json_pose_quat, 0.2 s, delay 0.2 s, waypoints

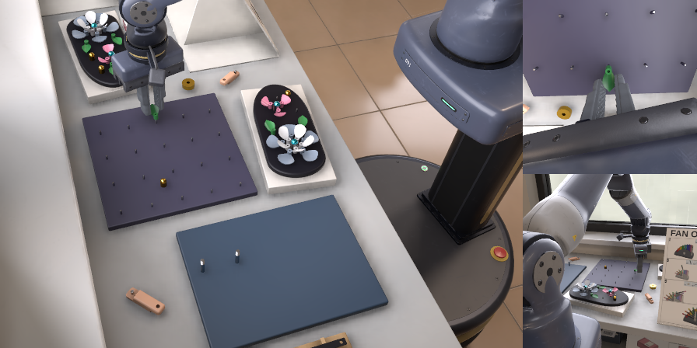R 619 -180 41, 0 0 -100, 99 12 0, 16. Base. Camera 863 580 815, -35 -53 -77, -88 47 7
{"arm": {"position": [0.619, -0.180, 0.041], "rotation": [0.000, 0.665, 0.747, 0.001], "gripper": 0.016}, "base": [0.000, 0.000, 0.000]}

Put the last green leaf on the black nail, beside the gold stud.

{"arm": {"position": [0.514, -0.153, 0.073], "rotation": [0.005, 0.706, 0.708, -0.015], "gripper": 0.000}}
